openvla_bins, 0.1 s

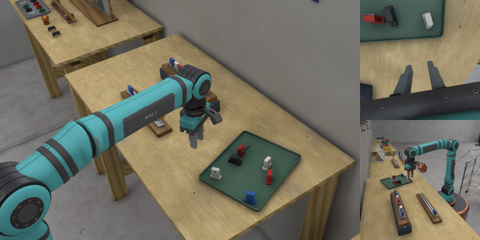R 54 64 1238, 8 76 65, -50 59 -63, 32. Base. Camera 1827, -8 -76 -64

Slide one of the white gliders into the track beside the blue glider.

137 139 120 128 124 127 74 128 128 128
